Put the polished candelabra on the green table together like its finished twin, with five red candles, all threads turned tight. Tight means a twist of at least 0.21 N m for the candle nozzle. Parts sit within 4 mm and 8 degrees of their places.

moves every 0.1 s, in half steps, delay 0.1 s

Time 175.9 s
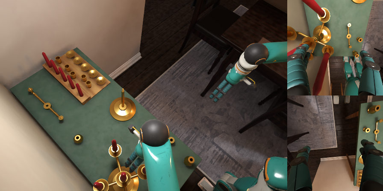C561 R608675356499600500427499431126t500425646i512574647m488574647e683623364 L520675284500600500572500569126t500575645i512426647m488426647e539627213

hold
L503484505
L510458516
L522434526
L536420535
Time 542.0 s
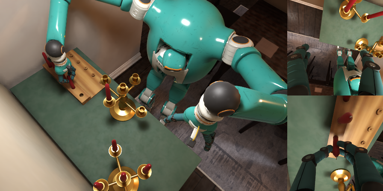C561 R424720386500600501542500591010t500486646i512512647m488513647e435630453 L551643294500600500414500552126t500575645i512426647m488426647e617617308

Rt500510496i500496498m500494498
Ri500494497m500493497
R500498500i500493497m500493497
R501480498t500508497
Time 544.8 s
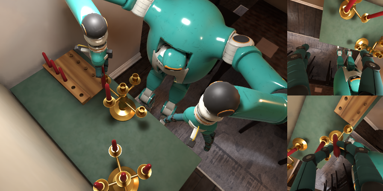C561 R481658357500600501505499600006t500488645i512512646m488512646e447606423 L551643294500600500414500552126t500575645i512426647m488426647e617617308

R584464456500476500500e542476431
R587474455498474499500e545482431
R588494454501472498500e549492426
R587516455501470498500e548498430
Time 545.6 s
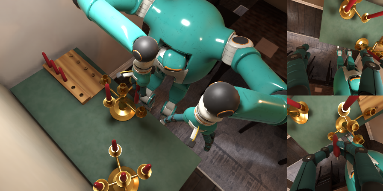C561 R517663340500600502465498594006t500488645i512512646m488512646e466606393 L551643294500600500414500552126t500575645i512426647m488426647e617617308

R526548491500484500500
R512526495m500491496
hold
hold
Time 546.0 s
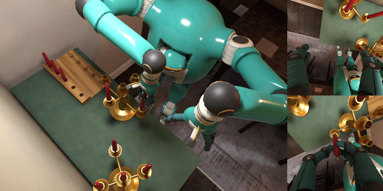C561 R521669338499600503458497591006t500488645i512512646m488512646e468609390 L551643294500600500414500552126t500575645i512426647m488426647e617617308

hold
hold
R500504500
R502508501
R504512501
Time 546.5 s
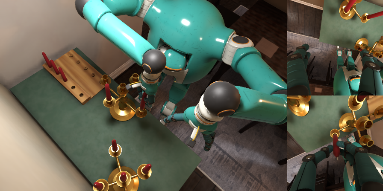C561 R521670338499600502458498591006t500488645i512512646m488512646e468609390 L551643294500600500414500552126t500575645i512426647m488426647e617617308

R504512501499500502500
R502510501
R500510500
R500512500
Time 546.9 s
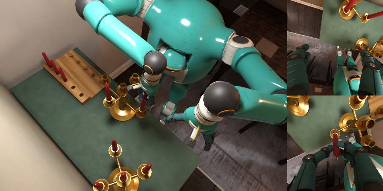C561 R521672338499600502458498591006t500488645i512512646m488512646e468610389 L551643294500600500414500552126t500575645i512426647m488426647e617617308

R500512500
R500510500
R500510500
R500512500
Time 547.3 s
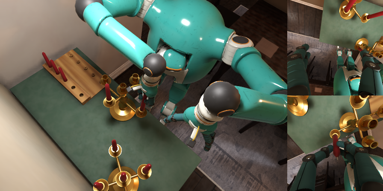C561 R521675338499600502458498591006t500488645i512512646m488512646e468611389 L551643294500600500414500552126t500575645i512426647m488426647e617617308

R500512500
R500510500
R500510500
R500512500
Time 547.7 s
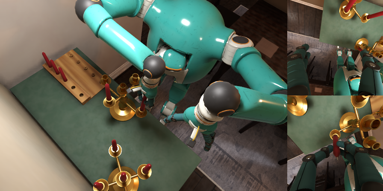C561 R521677338499600502458498591006t500488645i512512646m488512646e467612388 L551643294500600500414500552126t500575645i512426647m488426647e617617308

R500512500
R500508500
R500504500
hold
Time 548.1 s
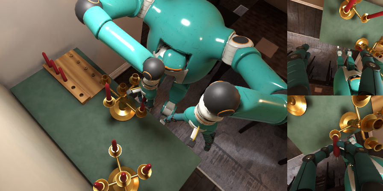C561 R521679338499600502458498591006t500488645i512512646m488512646e467613388 L551643294500600500414500552126t500575645i512426647m488426647e617617308

hold
Rt500505498i500496499m500495498
Rt500501500i500499500m500499500
Rt500499500i500501500m500501500
Rt500497500i500503500m500503500
Rt500496500i500504500m500504500
Rt500492500i500508500m500507500
Rt500489500i500510500m500510500
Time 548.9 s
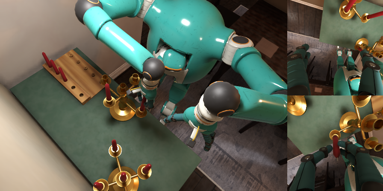C561 R521680338499600502458498591014t500484645i512515646m488516646e467613388 L551643294500600500414500552126t500575645i512426647m488426647e617617308

hold
hold
hold
R500490500i500501500
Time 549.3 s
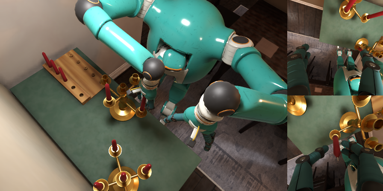C561 R521679338499600502458498591033t500474645i512524646m488525646e467613388 L551643294500600500414500552126t500575645i512426647m488426647e617617308

R501468498
R501448498
R499438502
R494442508
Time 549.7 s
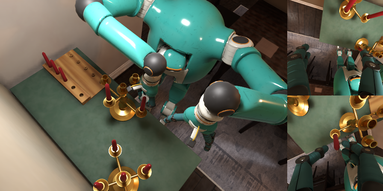C561 R521671338499600502458498591033t500474645i512524646m488525646e468611389 L551643294500600500414500552126t500575645i512426647m488426647e617617308

R482456521500504500500
R464476540500510500500e470480542
R445498556500518500500e449488561
R432514566501524498500e440498572
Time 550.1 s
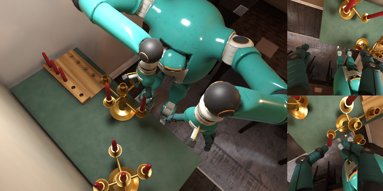C561 R514664346499600501465499594033t500474645i512524646m488525646e461605399 L551643294500600500414500552126t500575645i512426647m488426647e617617308

R425522565501530498500e439508576
R423522561500532500500
R421532559502532501500
R420532555502532501500
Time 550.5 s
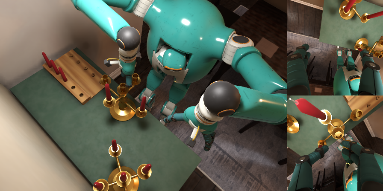C561 R497669360500600501488499599033t500474645i512524646m488525646e449608416 L551643294500600500414500552126t500575645i512426647m488426647e617617308

R418532551500534500500
R416532550500534500500
R418532548500532500500
R417532546502532501500e479518579
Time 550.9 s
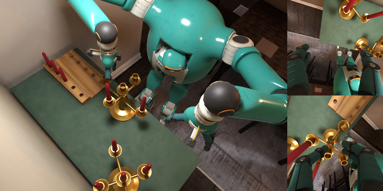C561 R479676371500600501513499599033t500474645i512524646m488525646e441613435 L551643294500600500414500552126t500575645i512426647m488426647e617617308

R416534544502532501500e488516576
R414534543500532500500
R414534540500530500500
R413532539499530502500
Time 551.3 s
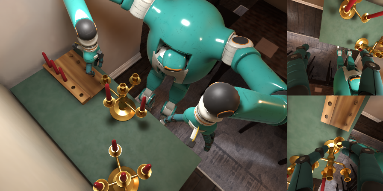C561 R462683379501600501534499594033t500474645i512524646m488525646e439617448 L551644294500600500414500552126t500575645i512426647m488426647e617618308

R413536539502530501500
R412536536502528501500
R412536533499526502500
R412538533499524502500
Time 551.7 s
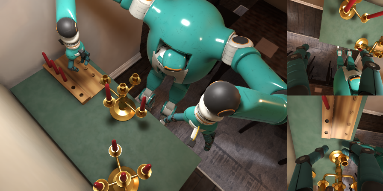C561 R440692388501600501556499583033t500474645i512524646m488525646e439622462 L551643294500600500414500552126t500575645i512426647m488426647e617617308

R411538532499522502500
R413540529499520502500
R413542526502516501500e499506502
R421540523502512501500e496504492
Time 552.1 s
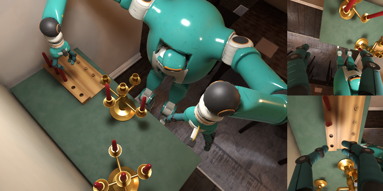C561 R421701395501600501568499574033t500474645i512524646m488525646e438625465 L551643294500600500414500552126t500575645i512426647m488426647e617617308

R439534517499508502500
R461526512499504502500
R483512504
hold
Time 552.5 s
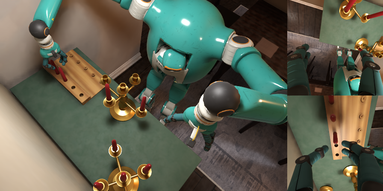C561 R411706397501600500570499571033t500474645i512524646m488525646e438626464 L551643294500600500414500552126t500575645i512426647m488426647e617617308

hold
hold
hold
R499518502499502502500
R497536503
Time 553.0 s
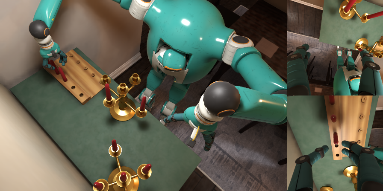C561 R411706397500600500571500571033t500474645i512524646m488525646e438626464 L551643294500600500414500552126t500575645i512426647m488426647e617617308

R499546502
R498546499
R500544500
R500538500
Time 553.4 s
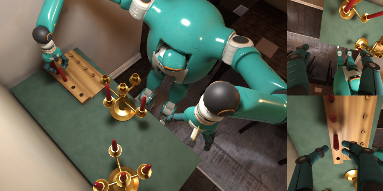C561 R411716398500600500571500570033t500474645i512524646m488525646e437629461 L551643294500600500414500552126t500575645i512426647m488426647e617617308

R499522502
hold
hold
hold
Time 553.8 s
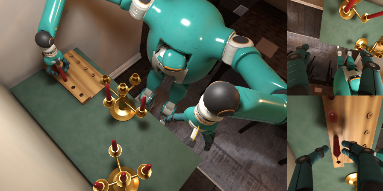C561 R411720398500600500571501570033t500474645i512524646m488525646e436630461 L551643294500600500414500552126t500575645i512426647m488426647e617617308

Rt500503500i500497500m500497500
Rt500504500i500496500m500496500
Ri500496500m500496500
Rt500504500i500496500m500496500
Rt500504500i500496500m500496500
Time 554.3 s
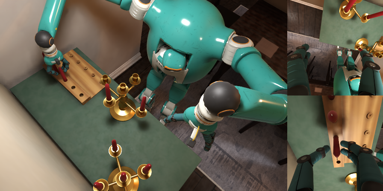C561 R411720398500600500571501570025t500478645i512520646m488521646e436630461 L551643294500600500414500552126t500575645i512426647m488426647e617617308

Ri500496500m500496500
Rt500504500i500496500m500496500
Rt500504500i500496500m500496500
Ri500496500m500496500
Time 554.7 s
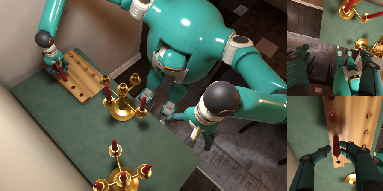C561 R411720398500600500571501570015t500483645i512516646m488516646e436630461 L551643294500600500414500552126t500575645i512426647m488426647e617617308

Rt500504500i500496500m500496500
Ri500496500m500496500
Rt500504500i500496500m500496500
Rt500499500i500501500m500499500
Rt500504499i500498499m500497499
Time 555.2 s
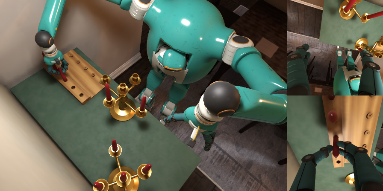C561 R411720398500600500571501570010t500485646i512512647m488512647e436629461 L551643294500600500414500552126t500575645i512426647m488426647e617617308

Rt500508496i500494497m500495497
Rt500511495i500492497m500493497
R501496498
R501480498m500492497
R500460500t500509497
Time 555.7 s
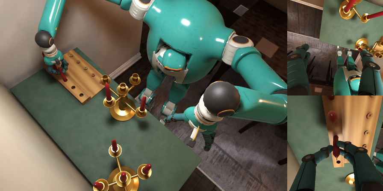C561 R411720398500600500571500570007t500488644i512511646m488512646e436629461 L551643294500600500414500552126t500575645i512426647m488426647e617617308

R500454500
R500458500
R500474500
hold
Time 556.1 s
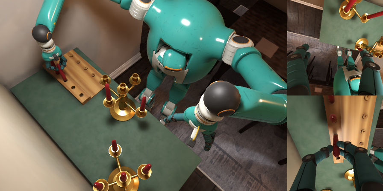C561 R411710398500600499571501570007t500488645i512511646m488512646e438627464 L551643294500600500414500552126t500575645i512426647m488426647e617617308

hold
hold
R522486492500496500500
R544468485502492501500
